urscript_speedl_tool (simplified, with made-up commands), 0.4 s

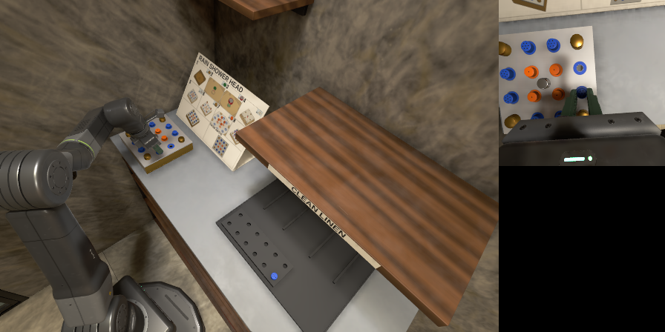R -280 733 614, 22 95 20, 67 0 -74, 18. Base. Camera 803, 8 79 60, 100 -10 0

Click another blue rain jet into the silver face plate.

speedl(in_tool([-0.006, 0.000, 0.018, 0.00, 0.00, 0.00]), a=5)
rq_move(255)
set_base([0.000, 0.000, 0.000])
